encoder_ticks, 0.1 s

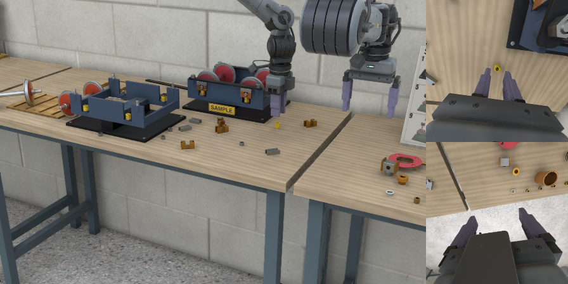R joints -50 1 -1 137 2 -87 -1, 160 -246 210, 0 0 -100, 0 -100 0, 94. L joints 56 11 -106 57 -53 -16 42, 445 90 58, 0 0 -100, 100 -6 0, 29. Torso joints 697. Base. Camera -1078 -502 638, 81 44 -39, 48 -88 0
1478,2054,2041,3609,2074,1057,2034,94,2686,2173,840,2701,1445,1865,2530,29,697,0,0,2048

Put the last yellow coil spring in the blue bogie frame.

1478,2054,2041,3610,2073,1057,2034,94,2683,2168,838,2689,1449,1868,2524,29,697,0,0,2048
